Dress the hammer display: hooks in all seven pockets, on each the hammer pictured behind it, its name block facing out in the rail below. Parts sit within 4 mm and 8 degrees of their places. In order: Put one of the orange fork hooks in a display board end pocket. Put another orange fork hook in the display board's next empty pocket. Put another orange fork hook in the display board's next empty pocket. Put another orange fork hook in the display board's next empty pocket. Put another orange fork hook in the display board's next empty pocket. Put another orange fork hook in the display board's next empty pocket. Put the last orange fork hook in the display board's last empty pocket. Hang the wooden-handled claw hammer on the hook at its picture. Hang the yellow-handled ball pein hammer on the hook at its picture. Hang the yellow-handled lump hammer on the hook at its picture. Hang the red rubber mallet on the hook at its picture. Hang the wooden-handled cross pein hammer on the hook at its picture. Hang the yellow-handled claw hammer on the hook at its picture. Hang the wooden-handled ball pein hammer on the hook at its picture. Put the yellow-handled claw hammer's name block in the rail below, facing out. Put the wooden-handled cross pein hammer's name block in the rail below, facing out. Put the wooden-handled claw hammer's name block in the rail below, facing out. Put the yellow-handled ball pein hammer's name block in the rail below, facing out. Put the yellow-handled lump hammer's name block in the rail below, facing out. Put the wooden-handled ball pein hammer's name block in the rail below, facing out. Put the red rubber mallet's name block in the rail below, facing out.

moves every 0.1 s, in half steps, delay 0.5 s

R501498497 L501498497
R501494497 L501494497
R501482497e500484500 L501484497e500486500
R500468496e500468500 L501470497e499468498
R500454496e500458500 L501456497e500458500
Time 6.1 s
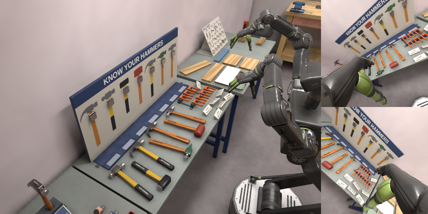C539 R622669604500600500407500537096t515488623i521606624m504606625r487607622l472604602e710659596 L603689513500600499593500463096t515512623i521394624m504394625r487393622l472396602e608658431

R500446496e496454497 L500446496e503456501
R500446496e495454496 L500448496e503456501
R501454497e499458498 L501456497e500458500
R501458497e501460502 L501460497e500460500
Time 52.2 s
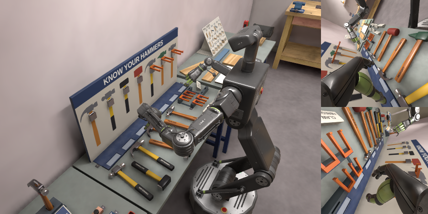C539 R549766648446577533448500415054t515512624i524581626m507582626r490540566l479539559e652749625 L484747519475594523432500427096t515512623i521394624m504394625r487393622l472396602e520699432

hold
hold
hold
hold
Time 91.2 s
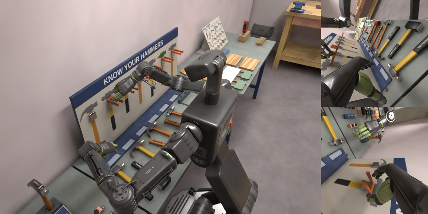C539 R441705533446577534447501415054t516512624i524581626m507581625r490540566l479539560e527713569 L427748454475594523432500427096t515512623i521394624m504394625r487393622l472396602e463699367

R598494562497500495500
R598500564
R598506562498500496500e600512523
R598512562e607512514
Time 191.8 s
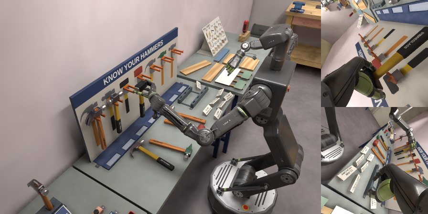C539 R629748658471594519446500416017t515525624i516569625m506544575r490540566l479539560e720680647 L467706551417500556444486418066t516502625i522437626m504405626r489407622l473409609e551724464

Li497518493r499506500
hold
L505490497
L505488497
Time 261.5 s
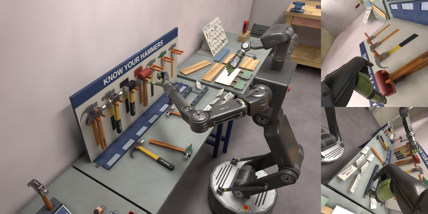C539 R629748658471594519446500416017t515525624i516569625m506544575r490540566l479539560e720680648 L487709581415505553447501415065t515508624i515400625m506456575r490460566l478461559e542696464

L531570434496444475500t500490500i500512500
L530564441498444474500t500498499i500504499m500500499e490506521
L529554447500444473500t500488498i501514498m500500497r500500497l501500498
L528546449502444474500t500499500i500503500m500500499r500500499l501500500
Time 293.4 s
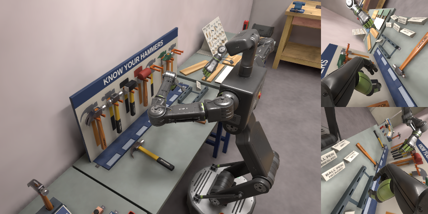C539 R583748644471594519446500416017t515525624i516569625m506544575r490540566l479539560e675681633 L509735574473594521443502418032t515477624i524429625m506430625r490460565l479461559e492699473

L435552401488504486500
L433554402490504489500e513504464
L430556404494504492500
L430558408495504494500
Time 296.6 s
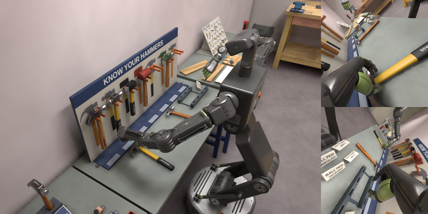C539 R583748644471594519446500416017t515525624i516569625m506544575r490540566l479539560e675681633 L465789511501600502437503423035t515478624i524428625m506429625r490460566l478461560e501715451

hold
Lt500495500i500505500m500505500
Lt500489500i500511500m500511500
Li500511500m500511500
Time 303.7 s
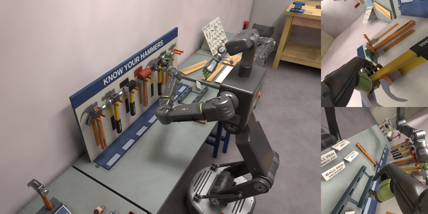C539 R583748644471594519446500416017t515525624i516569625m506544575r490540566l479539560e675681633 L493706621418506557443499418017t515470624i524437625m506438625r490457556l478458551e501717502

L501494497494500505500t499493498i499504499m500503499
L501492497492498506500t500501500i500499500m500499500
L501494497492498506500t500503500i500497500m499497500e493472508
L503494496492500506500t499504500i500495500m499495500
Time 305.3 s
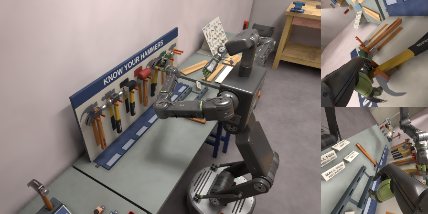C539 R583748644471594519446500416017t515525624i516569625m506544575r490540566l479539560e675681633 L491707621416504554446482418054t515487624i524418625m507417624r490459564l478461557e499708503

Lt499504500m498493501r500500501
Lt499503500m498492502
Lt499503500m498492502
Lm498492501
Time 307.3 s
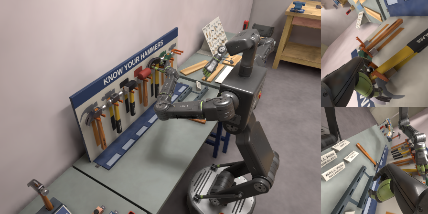C539 R583748644471594519446500416017t515525624i516569625m506544575r490540566l479539560e675681633 L490710622417504556444485419059t515490624i523416625m506413625r490460566l479461560e500711502

L505506493492500484500t501494500i499503500m501502500r500500497l501500497
L509506491489500483500
L516504487494498488500t500504500i500498500m500506500r500500502l500500501
L526504484501496493500r500500502l500500502
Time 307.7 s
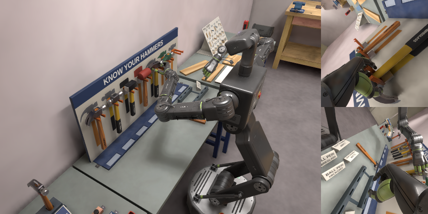C539 R583748644471594519446500416017t515525624i516569625m506544575r490540566l479539560e675681633 L490714622417506556444485419060t515489624i524417625m506410626r490460566l479461560e500713502

L534502478504496498500r500500502
L538496473504498503500l500500501
L537492472505500504500
L535488475503500505500
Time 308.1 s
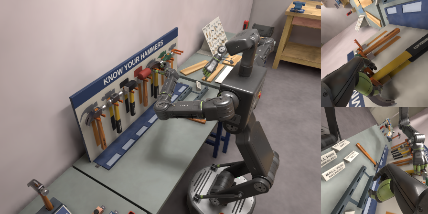C539 R583748644471594519446500416017t515525624i516569625m506544575r490540566l479539560e675681633 L492716621418517555443485419052t515484624i524420625m507413626r490460564l479461557e499710502

L521490484
L510494493
hold
hold
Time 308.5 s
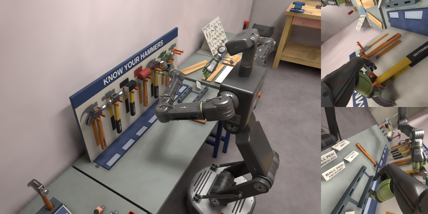C539 R583748644471594519446500416017t515525624i516569625m506544575r490540566l479539560e675681633 L500715616417516554444487418056t515488624i524418625m506417626r490460566l479461560e500714500

L491500505499500498500t500499500i500501500m500501500
L480500513497500495500t500494500i500503500m500503499r500500499l500500499
L473500517t500499500i500501500m500501500r500500501l501500500
L473500517499500498500t500495500i500502500m500503500r500500499l500500499
L472498515t500502500i500499500m500501500r500500501l500500501
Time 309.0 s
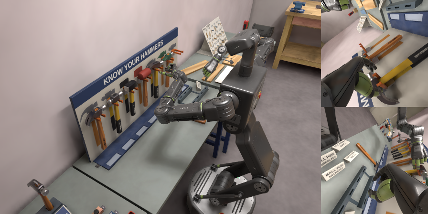C539 R583748644471594519446500416017t515525624i516569625m506544575r490540566l479539560e675681633 L503714614417514554444487418056t515489624i524418625m506417626r490460566l479461560e500715500

L472496515i500499500
L473496514i500499500
L475498513
L479496511501500502500
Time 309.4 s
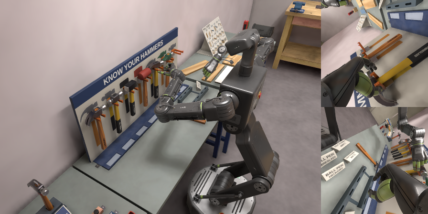C539 R583748644471594519446500416017t515525624i516569625m506544575r490540566l479539560e675681633 L498715617417517554444487418051t515486624i524419625m506418625r490460566l479461559e500713502

L486492507504500503500
L494488501506500508500
L499486498508500512500
L500482496509500513500
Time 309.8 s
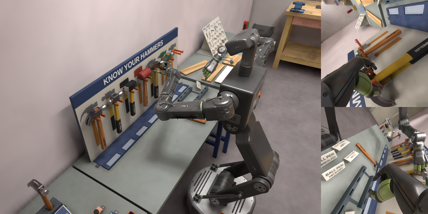C539 R583748644471594519446500416017t515525624i516569625m506544575r490540566l479539560e675681633 L492715621417518554444487418052t515487624i524419625m506420625r490460566l479461560e500711504

L501482497508500512500m499500500
L501486497506500508500
L501488497505500504500
L503490496502500504500m499501500
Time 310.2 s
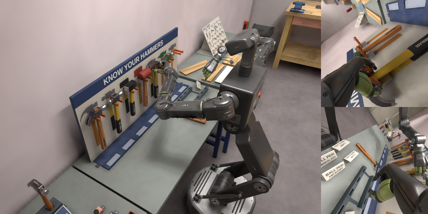C539 R583748644471594519446500416017t515525624i516569625m506544575r490540566l479539560e675681633 L489714623417513554445487418053t515487624i524419625m507419625r490460566l479461560e500712504

Lt497500500
L503494496501500502500t496500500
hold
Lt495500500
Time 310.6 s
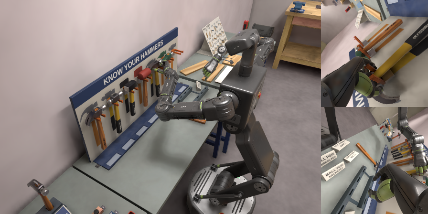C539 R583748644471594519446500416017t515525624i516569625m506544575r490540566l479539560e675681633 L489711623416504554445487417053t517487624i524419625m507418625r490460566l479461560e501714504

Lm499502500
L501494497500498500500t494501499m499501500
L504496495498488501500
L511496494497478504500t494502499
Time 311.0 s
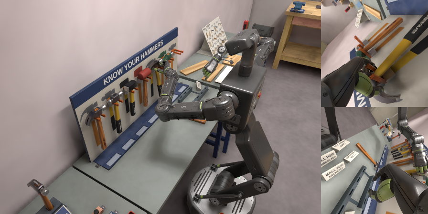C539 R583748644471594519446500416017t515525624i516569625m506544575r490540566l479539560e675681633 L489711623416503554446487417053t517487625i524419625m507418625r490460566l479461560e501714504

L515498494496474505500m498501500
L512498494496474505500
L508502494496484502500m499500500
L503510494
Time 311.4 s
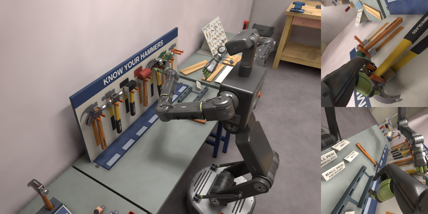C539 R583748644471594519446500416017t515525624i516569625m506544575r490540566l479539560e675681633 L489711623415503553447486416053t516487624i524419625m507419625r490460566l479461560e502715505

L501510493497498495500t496501500e499494503
L501508493494500489500
L503506494490500485500
L508506494489502483500t500501500
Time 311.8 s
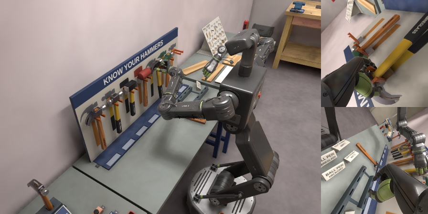C539 R583748644471594519446500416017t515525624i516569625m506544575r490540566l479539560e675681633 L491711622407501537463482409054t515488624i524418625m506419625r490460566l479461560e506717511

L510506493495512487500t503500500m501500500
L508506489503522489500
L506504486507526492500t503499500
L511502486508524494500
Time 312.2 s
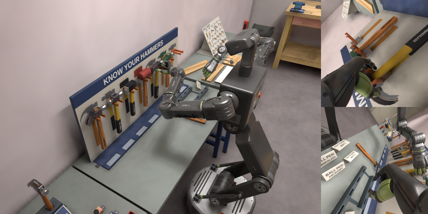C539 R583748644471594519446500416017t515525624i516569625m506544575r490540566l479539560e675681633 L491714621407507536463481409055t512489624i524419625m505418625r490460566l479461560e505715512

L522500482507516496500
L535496475504506500500
L540490473502500504500
L537488476502500504500
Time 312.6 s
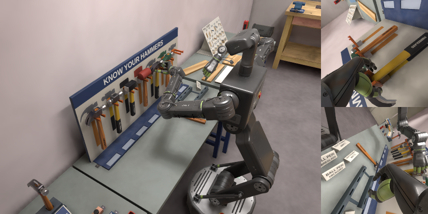C539 R583748644471594519446500416017t515525624i516569625m506544575r490540566l479539560e675681633 L493716621412516546452483414055t514489624i524419625m506418625r490460566l479461560e502715506

L521490484502500504500
L507494492
hold
hold
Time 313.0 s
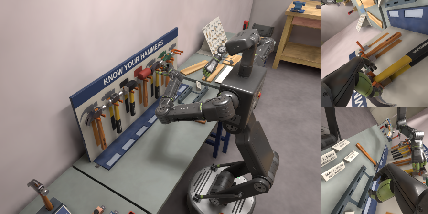C539 R583748644471594519446500416017t515525624i516569625m506544575r490540566l479539560e675681633 L499716617418516554444488418054t515488624i524419625m506418625r490460566l479461560e501717501

hold
hold
L501490497504500500500t500488500i500512500m500512500
L501484497510498502500
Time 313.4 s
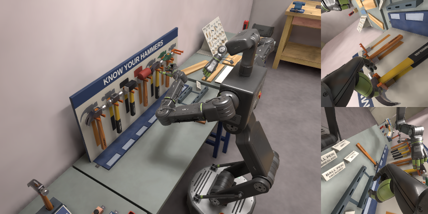C539 R583748644471594519446500416017t515525624i516569625m506544575r490540566l479539560e675681633 L503714614417514554444487418054t515488624i524419625m506418625r490460566l479461560e502718500

L501482497513498502500t500489500i500511500m500512500
L501480497513500502500t500498500i500505500
L499478498513500502500t500498500
L499480498512500501500t500498500
L501482497510500502500i500502499m500502499r500500499l500500499
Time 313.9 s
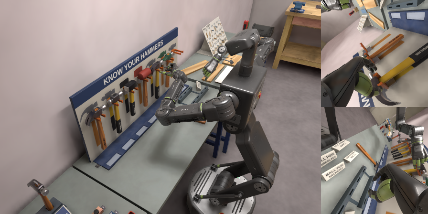C539 R583748644471594519446500416017t515525624i516569625m506544575r490540566l479539560e675681633 L503713614417512554445490417037t515480624i524428625m506427626r490460566l479461560e502719500

L499482498511498503500t500498500i500501500m500499500r499500500
L489488506i500499500m500499500
L480496510503500501500i500499500
L483496507
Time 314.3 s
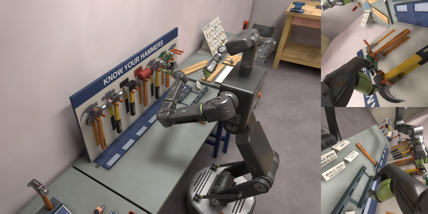C539 R583748644471594519446500416017t515525624i516569625m506544575r490540566l479539560e675681633 L503709615417506555445496417028t515476624i524433625m506433626r490460566l479461560e503722500

L490498503r501500500
L494498501l501500500
L494498501
L495496498
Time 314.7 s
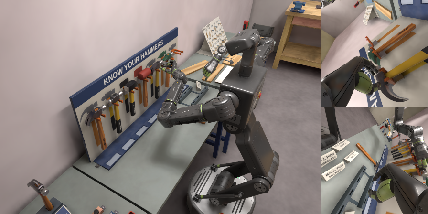C539 R583748644471594519446500416017t515525624i516569625m506544575r490540566l479539560e675681633 L500706616416502554446500416026t515474624i524433625m506433625r489460566l478461559e504723501

hold
hold
hold
hold
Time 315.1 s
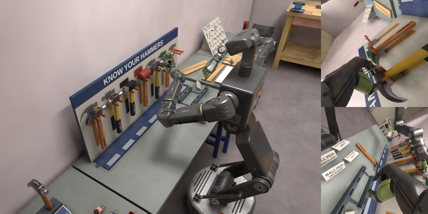C539 R583748644471594519446500416017t515525624i516569625m506544575r490540566l479539560e675681633 L498707617416502555445500416026t515474624i524433625m506433625r490460566l479461559e504722501

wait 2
L504498495t500502500i500498500m500498500
L510498493
L519498485t500501500m500499500
L527498479
L529498478
L526498480
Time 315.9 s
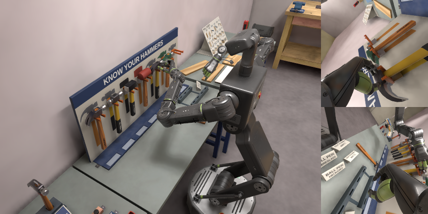C539 R583748644471594519446500416017t515525624i516569625m506544575r490540566l479539560e675681633 L498706617416502555445500416027t515474624i524432625m506432625r490460566l479461559e504722501

L518498486
L512498492
L506498495
L504498495
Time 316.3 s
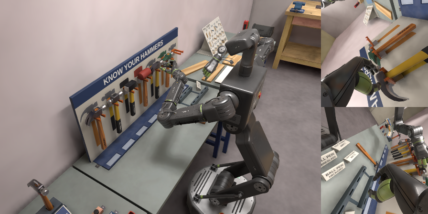C539 R583748644471594519446500416017t515525624i516569625m506544575r490540566l479539560e675681633 L503706614416502555445500416029t515475624i524431625m506431625r490460566l479461559e504724500

hold
hold
hold
R485502485498500496500t500497500i499503500 L496502475495500491500
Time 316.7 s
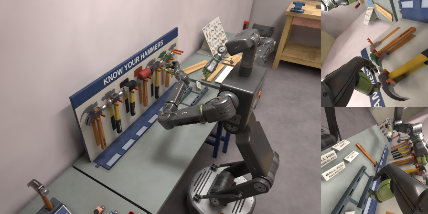C539 R583748644471594519446500416017t515525624i516569625m506544575r490540566l479539560e675681633 L506706612416502555445500416029t515475624i524431625m506431625r491460566l479461559e504725499

R467508472496498493500 L492508450489500483500
R447514458494496492500 L485514424483500473500
R432516447493496490500 L480518405478500466500e467466423
R425518442492496488500 L476522389475500461500e466456405
R421518439491496487500 L475524378474500459500
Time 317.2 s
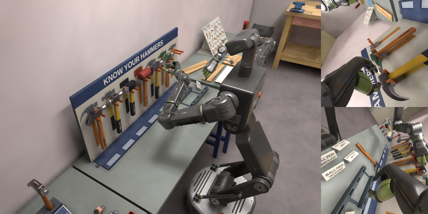C539 R583748644471594519446500416017t515524624i516569625m506544575r490540566l479539560e674682634 L506707612416503555445500416029t515475624i524431625m506431625r491460566l479461559e504724498

R420520438492496488500 L475526373474500459500
R421520439493496490500 L475528373475500461500
R421522439493496490500 L475530373476500463500
R419522440494496489500e395544503 L474532372477498465500
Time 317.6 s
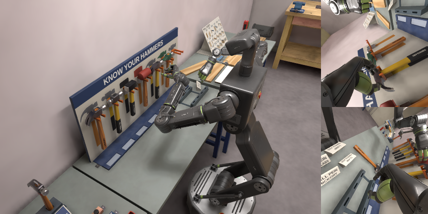C539 R571752634478597513448499414021t515522624i515572625m506544575r490540566l479539560e661694641 L503712595420528553445499417029t515475624i524431625m506431625r491460566l479461559e497718481

R418524441495496491500e394536496 L474534372479498468500
R419528443495496494500 L475536373482500469500
R421532444495496494500 L476538375483500471500
R422534446495496496500 L475538373483500473500
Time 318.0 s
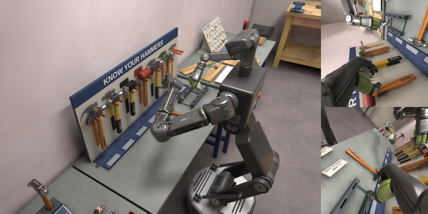C539 R554757622486599506451498413021t515522624i515572625m506544575r490540566l479539560e641708645 L498720568433559544445500417029t515475624i524431625m506431625r491460566l479461559e497709454

R427540450495496496500 L476540375485500476500
R435548457498496496500 L477542374485500481500
R455556469499498498500 L479544378486500482500
R476562483497498499500 L482544379489498483500
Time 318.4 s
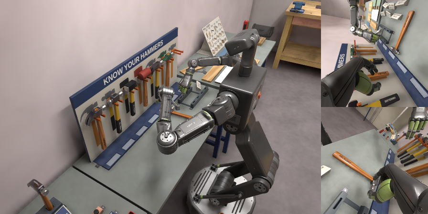C539 R536763609493600501454498411021t515522624i515572625m506544575r490540566l479539560e618716642 L493729540449579534445500417029t515475624i524431625m506431625r491460566l479461559e508700429

R493554495 L484538391491500487500
R500538500 L489532409494500492500
R503522501501500502500e499502498 L492524432495500496500
Re499496503 L495518451495500496500
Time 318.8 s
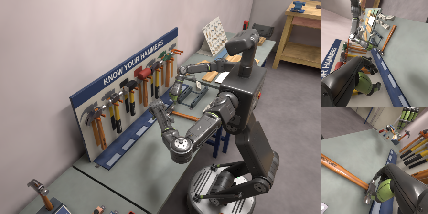C539 R520773599497600499456498410021t515522624i515572625m506544575r490540566l479539560e602722635 L488738513463590525445500417029t515475624i524431625m506431625r491460566l479461559e522690413

L498508474
hold
hold
hold
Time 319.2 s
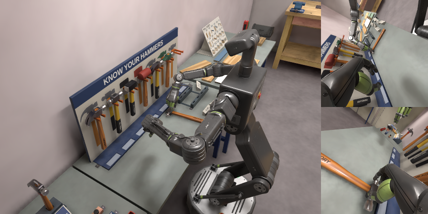C539 R518784597498600497457497410021t515522624i515572625m506544575r490540566l479539560e600726632 L485747491471594520446501416029t515475624i524431625m506431625r491460566l479461559e530682408

hold
hold
R504498503 L502498504
L504498507
